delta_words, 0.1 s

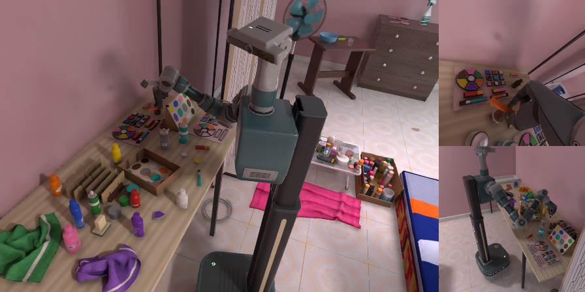R -219 786 1290, 0 100 0, -46 0 89, 2, tips 15 34 124, 16 57 125, 7 45 64, -10 42 58, -22 41 52. Base. Camera 988, 5 61 79, 100 -9 0

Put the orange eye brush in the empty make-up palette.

R right 0 tipaway 0 close 1t501507498i501494498r500500500l501499501 B470456471
